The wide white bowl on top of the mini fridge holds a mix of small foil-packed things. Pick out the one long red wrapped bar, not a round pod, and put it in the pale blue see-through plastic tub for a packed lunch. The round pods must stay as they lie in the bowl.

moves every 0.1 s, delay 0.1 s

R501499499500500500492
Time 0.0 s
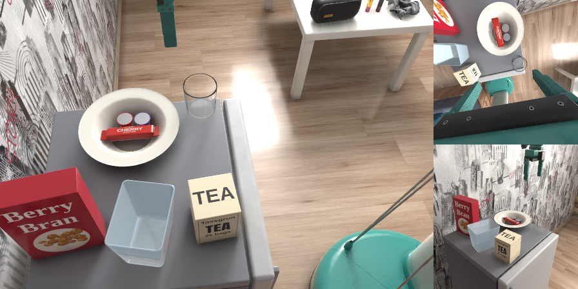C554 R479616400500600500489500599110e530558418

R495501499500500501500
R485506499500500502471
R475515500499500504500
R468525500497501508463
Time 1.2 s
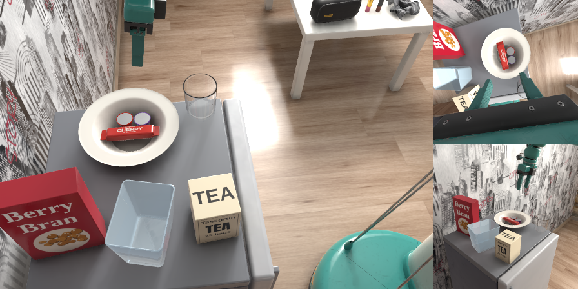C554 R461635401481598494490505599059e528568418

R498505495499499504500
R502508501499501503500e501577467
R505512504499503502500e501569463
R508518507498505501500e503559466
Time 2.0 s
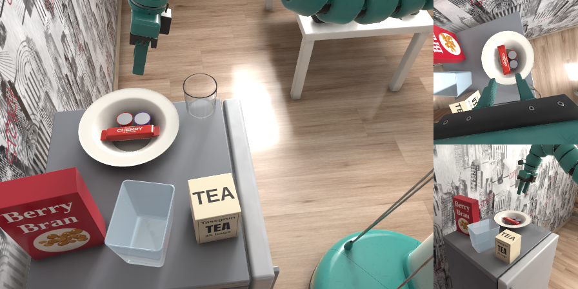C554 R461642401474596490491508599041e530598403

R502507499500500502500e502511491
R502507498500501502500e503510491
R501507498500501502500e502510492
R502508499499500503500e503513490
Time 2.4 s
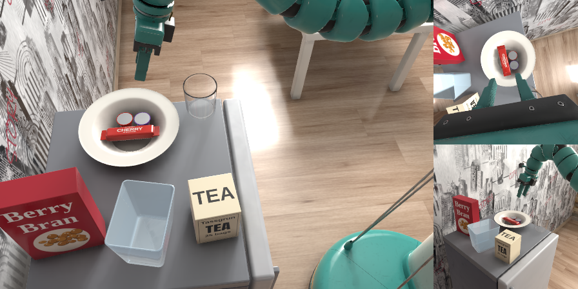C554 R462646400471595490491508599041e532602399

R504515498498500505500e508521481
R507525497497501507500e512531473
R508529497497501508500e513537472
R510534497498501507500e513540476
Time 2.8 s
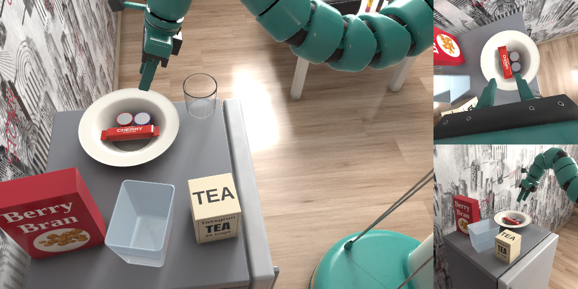C554 R463653400463592486491512599041e535610392

R510538496499501506500
R507534496499501505500
R503526497
R501515497
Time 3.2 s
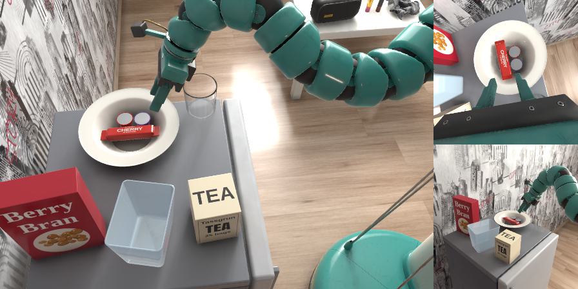C554 R466668399456588484491514599041e541625384

R501504498501500500500
hold
R501498499
hold
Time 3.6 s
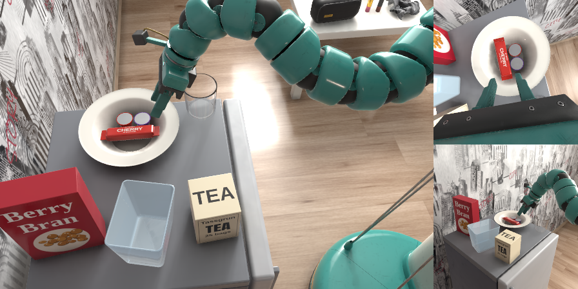C554 R466671398456589485491513599041e542627383

hold
hold
R502498499
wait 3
R498510496
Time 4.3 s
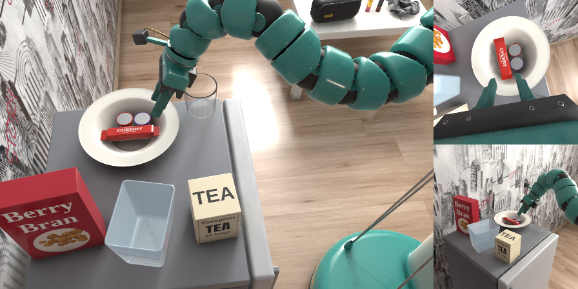C554 R466671398456589485491513599041e542627383

R495521494
R494525494
R494523496
R497518497
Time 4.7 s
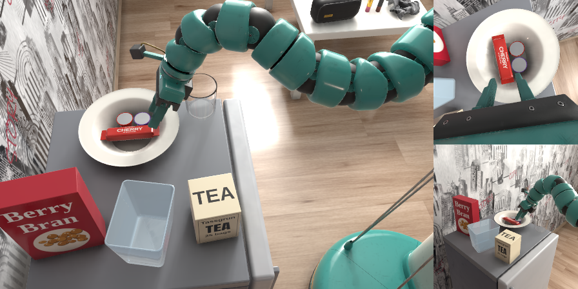C554 R463681396457589485491513599041e542632385

R498512498501501501500
R498508499
R499506498500500500500
R501503496499501500500
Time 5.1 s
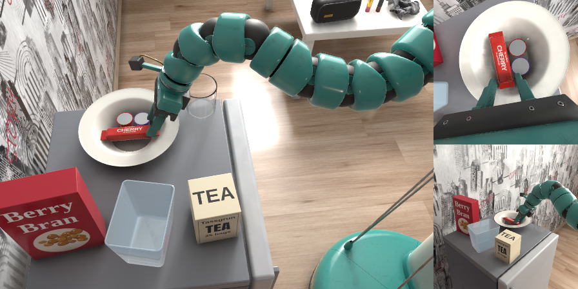C554 R462685396456589486492512599041e542634385

R502499493498502500500
R502498491497504499500
R501500492496505499500
R500501494496505499500
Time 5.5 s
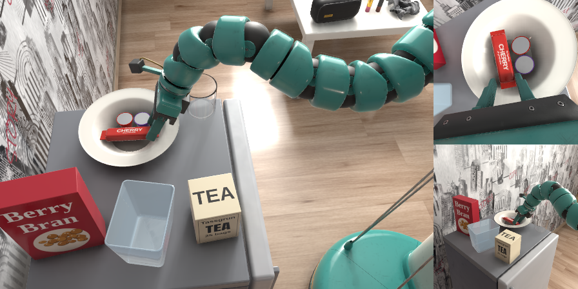C554 R462686393456589484497516599041e542635385

R498501495496505499500
R497501495496504499500
R497501496497503499500
hold
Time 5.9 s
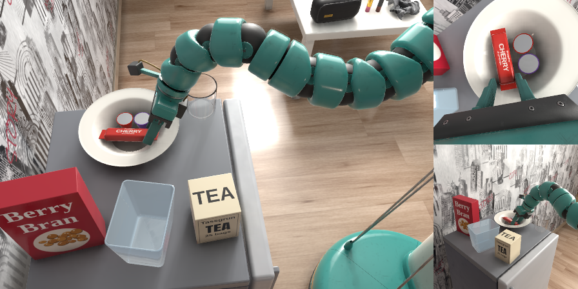C554 R461687391457588482504522598041e541635386

hold
hold
R501499499500500501491
hold
hold
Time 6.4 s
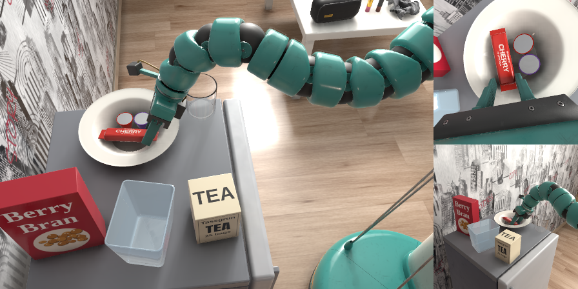C554 R461687391456588482504522597041e542635386

hold
R501499499500500500491
hold
hold
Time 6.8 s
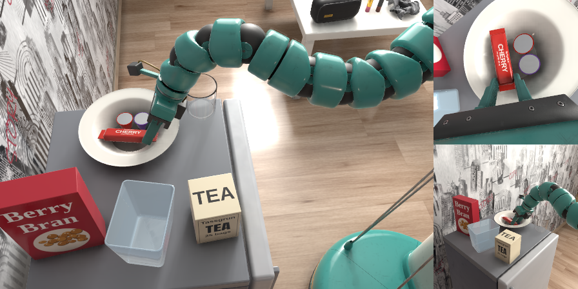C554 R461687391456588482504522597034e542635386

R501499499
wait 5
R500499498
hold
hold
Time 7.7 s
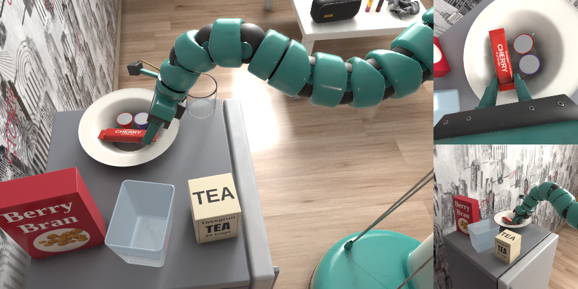C554 R460687391456588482504522597034e542635386

R501499499
R501498499
R501490499
R501479498
R502470495498503498500e493488495
R502465490496508496500
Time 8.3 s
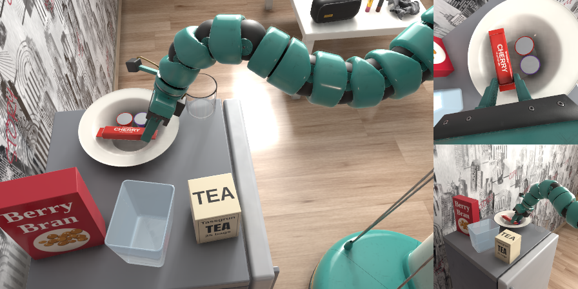C554 R461681391456588482505523597034e541631384

R501466481492515492500
R502464474489520489500
R503464468488523488500
R504468463488525488500
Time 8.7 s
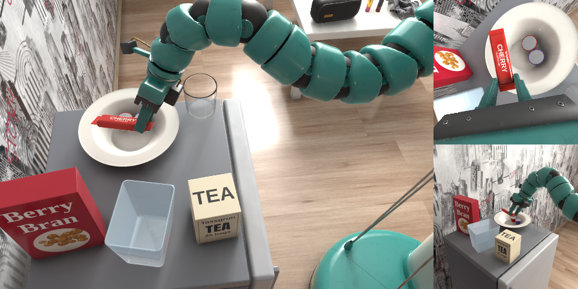C554 R461666383463591480531532590034e536620381

R504471459489525488500
R504474458489525487500
R504477457490525487500
R504479457491525487500
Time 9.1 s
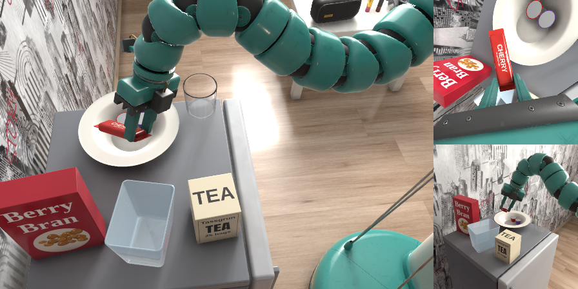C554 R462656367471593478563536569034e533612378

R504480455491525487500
R503480454492526488500e484475497
R504483454493526487500e483470501
R505485454493526487500e482469500
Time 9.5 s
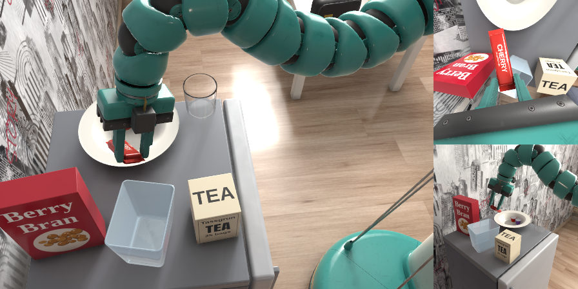C554 R463647346483596476592524530034e524599375

R505487455494525488500e481470494
R504489457495522489500e482469490
R503492464497514493500e486471489
R502494474498507497500e494476490
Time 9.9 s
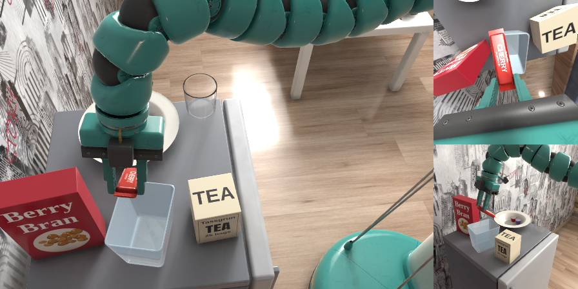C554 R465643328492596474600507496034e517586371

R502496486499503499500e496486495
hold
hold
hold
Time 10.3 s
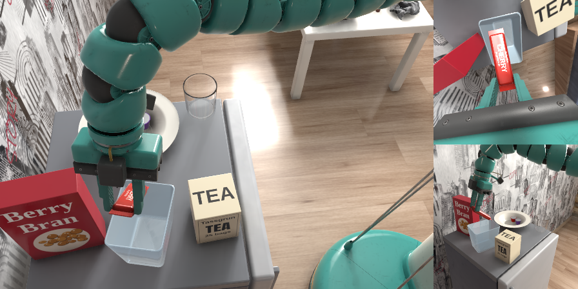C554 R465642323492596473600506492034e516582370

hold
R501512499
R500526499499501500500
R500539500
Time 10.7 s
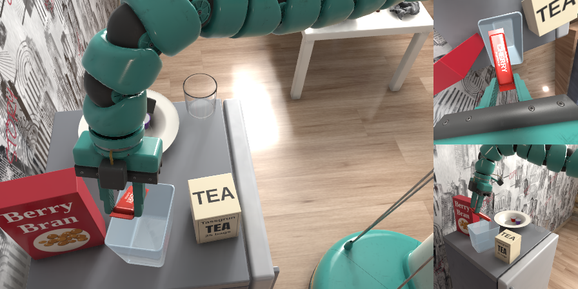C554 R465647322493596472599505491034e516586370

R500545501
R501546500
R502542499
R502532499
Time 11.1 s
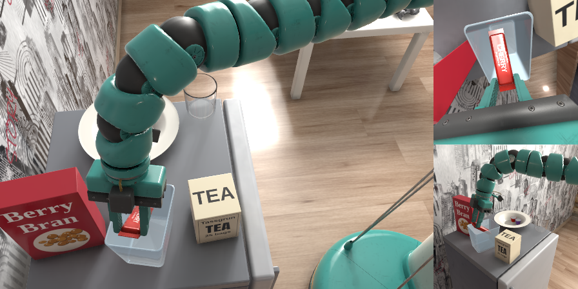C554 R464667323493596472600505491034e516596369

R500522500
R500515501
R502510500
R502505499
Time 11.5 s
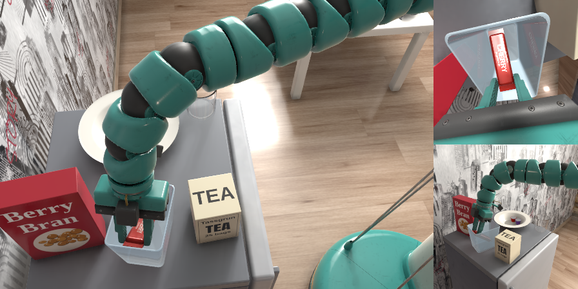C554 R464674323492596472599505491034e516600369

R502501499
hold
hold
R501499499500500500514
hold
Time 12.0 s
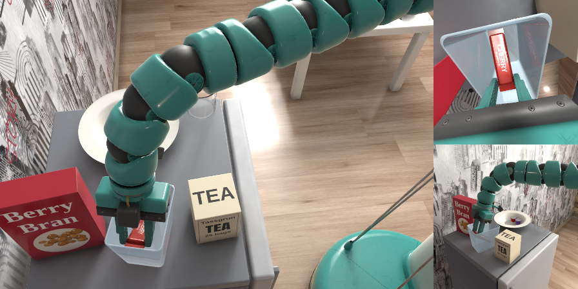C554 R464675323492596472599505491034e516600369

hold
hold
R502497500
R502488502
